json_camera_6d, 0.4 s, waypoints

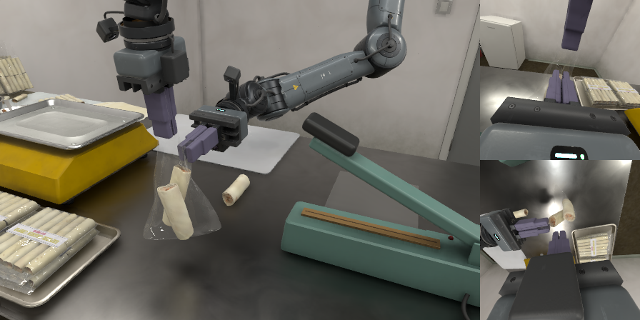R -112 -48 542, 5 84 54, -44 50 -74, 2. L -84 -15 599, -47 50 -73, -88 -21 42, 6. Base. Camera 433, 1 -90 -43
{"right": {"position": [-0.112, -0.048, 0.542], "rotation": [0.896, 0.205, -0.394, -0.441, 0.504, -0.743], "gripper": 0.002}, "left": {"position": [-0.084, -0.015, 0.599], "rotation": [-0.060, -0.837, -0.544, -0.882, -0.211, 0.422], "gripper": 0.006}, "base": [0.000, 0.000, 0.000]}

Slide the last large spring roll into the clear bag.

{"right": {"position": [-0.111, -0.048, 0.542], "rotation": [0.896, 0.205, -0.394, -0.441, 0.503, -0.743], "gripper": 0.000}, "left": {"position": [-0.084, -0.015, 0.599], "rotation": [-0.060, -0.837, -0.544, -0.882, -0.211, 0.422], "gripper": 0.011}, "base": [0.000, 0.000, 0.001]}
